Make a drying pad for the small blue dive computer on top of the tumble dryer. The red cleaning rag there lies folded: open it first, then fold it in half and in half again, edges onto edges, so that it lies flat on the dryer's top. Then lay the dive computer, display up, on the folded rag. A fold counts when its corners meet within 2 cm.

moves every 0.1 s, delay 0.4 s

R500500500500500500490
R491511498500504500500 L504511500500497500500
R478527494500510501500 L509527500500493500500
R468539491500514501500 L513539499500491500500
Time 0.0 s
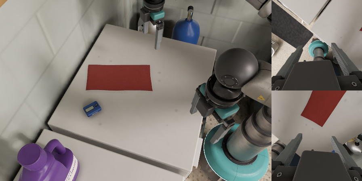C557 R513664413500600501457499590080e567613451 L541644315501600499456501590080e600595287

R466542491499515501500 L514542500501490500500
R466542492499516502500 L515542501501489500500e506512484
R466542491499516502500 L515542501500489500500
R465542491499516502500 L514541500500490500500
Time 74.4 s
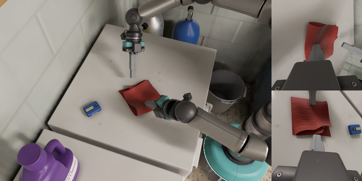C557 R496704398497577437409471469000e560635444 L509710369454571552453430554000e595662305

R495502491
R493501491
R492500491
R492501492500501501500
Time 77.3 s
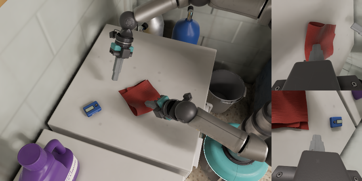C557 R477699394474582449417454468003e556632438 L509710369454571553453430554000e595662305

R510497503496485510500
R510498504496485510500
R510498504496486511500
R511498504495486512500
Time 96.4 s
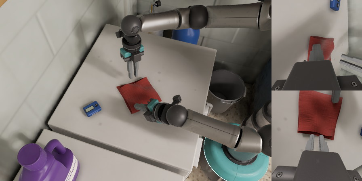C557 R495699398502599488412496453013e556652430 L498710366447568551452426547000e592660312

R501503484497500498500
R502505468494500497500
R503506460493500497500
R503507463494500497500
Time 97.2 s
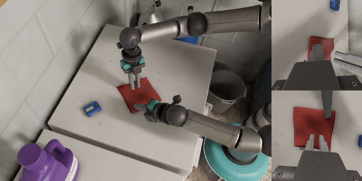C557 R497701384507599485410500457013e554653422 L498710366447568551452426547000e592660312

R492510508
R491507509
R489504509502500501500
R488502510504500502500
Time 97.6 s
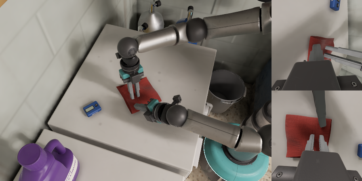C557 R496707379509598481410500457013e553655416 L498710366447568551452426547000e592660312

R488502511506500503500
R488502512506500503500
R487502512506500503500
R487501511507500503500
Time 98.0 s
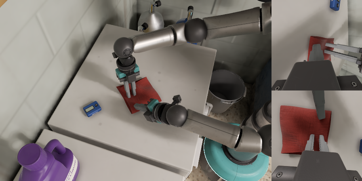C557 R492710383508598483410500457013e552654414 L498710366447568551452426547000e592660312

R488501510508500504500
R490502508508500504500
R494501505
hold
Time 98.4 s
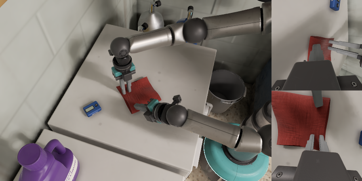C557 R486710388503600493410500457013e549650409 L498710366447567551452426547000e592660312

R499501501
hold
hold
R499502501
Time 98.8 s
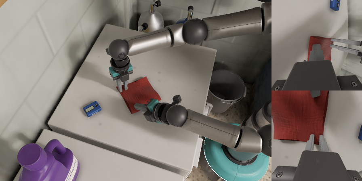C557 R484711391500600500410500457013e549649408 L498710366447567551452426547000e592660312

R498504502
R497504503
R496503505
hold
hold
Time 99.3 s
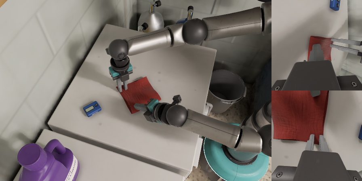C557 R484711391500600500410500457013e549648407 L498710366447567551452426547000e592660312

hold
hold
R500501501 L500497499
R501492501 L504487495
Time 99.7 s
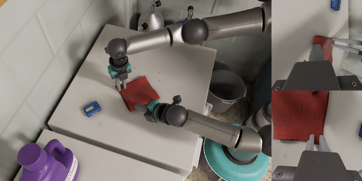C557 R483711392500600500410500457013e548647406 L498710366447568551452426548000e592660312

R504482501 L509477490499501500500
R514481503 L518473484497502499500
R525488506e511513541 L526474480496502498500
R533495509 L531477478495503498500e511491459
R537498510 L533477477494504498500
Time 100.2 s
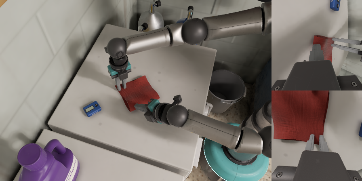C557 R483710392500600500410500457013e548647407 L499708365447568551452426547000e593660309

R534500510 L533478477493504497500
R527503508 L532480479493504496500
R516507506 L529483481494503496500
R507510506 L526484482494503496500
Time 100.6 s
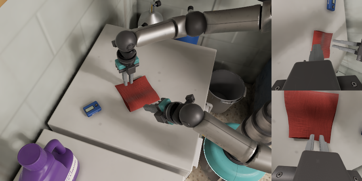C557 R492704394499600500410500457013e553652422 L508697357450571548452430553000e596657293

R503511506 L525485484494503496500
R501511505 L524486485494503497500
R501508503 L521489487495502497500
R501505502 L518492488496501497500
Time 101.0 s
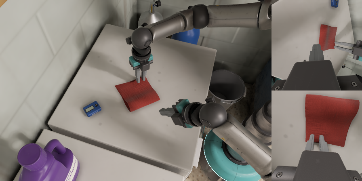C557 R503705398499600500410499457013e559654434 L522688348455578543452438562000e601652281

R500504501 L516494489496501497500
R500503501 L516493489496502497500
R500503501 L516493490497502497500
R500503501 L517494490497501497500e506491491
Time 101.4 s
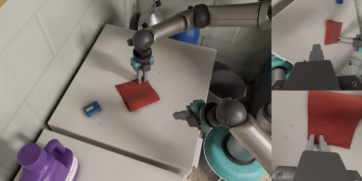C557 R504710400500600500410500457013e561656436 L533682341460584538451446569000e605647273

R500501501 L518494489496501497500e506489491
R500498501 L519493488495502496500
R499494501 L521493487495503495500
R495489499 L523492486495503495500
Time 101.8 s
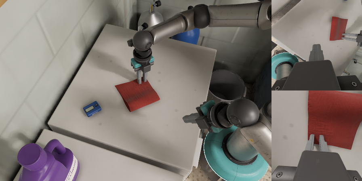C557 R504711400500600500410500457013e561656436 L540679336464587534451452572000e607644269

R484480496 L526489483494503495500
R472471493 L527486479493503495500
R466465491 L528485477493503494500
R468466491 L528485478493503493500
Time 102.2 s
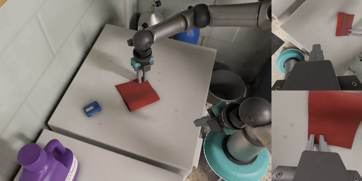C557 R504709401500600500410500457013e560655435 L548676331471591529450460577000e610639265

R479478495 L519490486495502495500
R492492499 L507496495498501498500
hold
R500500500
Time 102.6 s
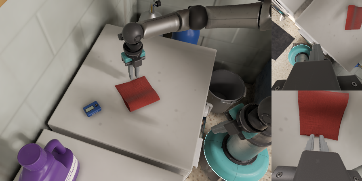C557 R492697398500600499410500457013e552647423 L560670322479596521451471582000e615633261

R500500500500501500487 L499501501
R498501500500506501500 L493504505502499501500
R495503499500513502500 L486507510503498503500
R494503499499517502500 L482509512504498503500
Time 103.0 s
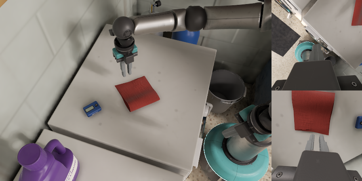C557 R489693397500600500410500457013e550645420 L563668319482597518451475584000e616632260

R495503499499518502500 L481509512504498503500
R495503499499518501500 L481509512504498504500
R495503499498518501500 L482509512504498504500
R494502499498518502500 L482510512505498503500
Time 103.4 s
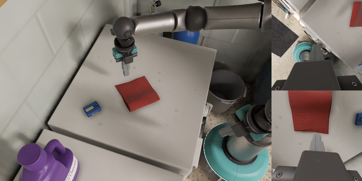C557 R487694397498600500405498469000e550646420 L560670322479596520451472582000e613635262

R494502500498518502500 L482509512505498503500
R495503499498518501500 L482509511504498504500
R495503499498518501500 L482509511504498504500
R495503499498517501500 L482509512504498503500
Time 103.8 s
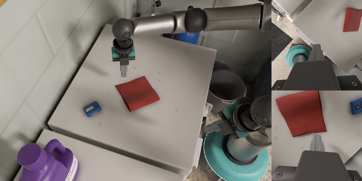C557 R485695396496600498400496492000e550647419 L553674326475594525450465579000e611637264

R495503499498517501500 L481509512504498503500e494506507
R495503499498518501500 L481509512505497504500
R495502499498518501500 L482509512505497504500
R495502499498518502500 L483509512504498503500
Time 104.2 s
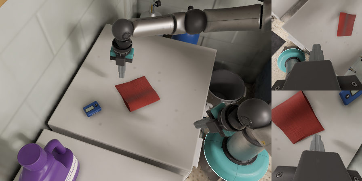C557 R483696396493600497402493519000e551648419 L545678331470590530450458575000e609642267

R495503500497517502500 L482508512504498503500
R495503500497517501500 L482509512505498503500
R494503500497518500500 L482509512505498503500
R494502498497518501500 L481509511505498503500
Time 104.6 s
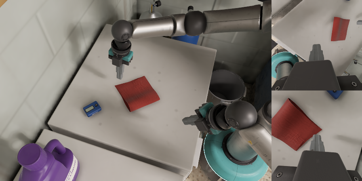C557 R481697396489599496412492547000e551649418 L536682337464586535449450570000e605646272

R495502499497517501500 L481509511504498503500
R495503499497517501500 L482509512504498504500
R495503499496517501500 L482509512505498504500
R495503499496517501500 L481509512505498503500
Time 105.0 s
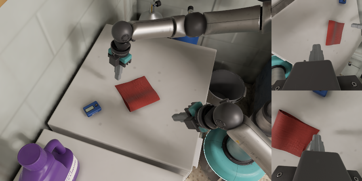C557 R479698396487599495425493566000e551650417 L529686342460583539449444566000e603649275

R495504500496517501500 L480509513505498503500
R496506500497517501500 L479510514504498503500
R497508500498516501500 L478511515504498502500
R498510500498513501500 L478511516504499502500
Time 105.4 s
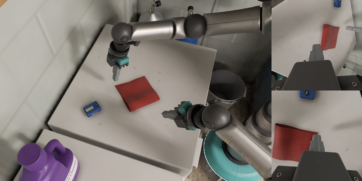C557 R476699395483598493447496585000e551651416 L520690348454577544450437560000e601654282

R498511500499511501500 L478510516504499502500
R500512501500510502500 L478510516503498502500
R500512501500509502500 L478510516503498501500
R500512502499509502500 L478510516503498501500
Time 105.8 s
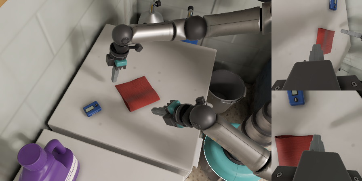C557 R475702395479598494469499595000e552653416 L511695354451573548451432554000e597657291

R499511500499509502500 L479509515503498501500
R500507500500506501500 L487506510502499501500
R500502500 L495502503
L499501499
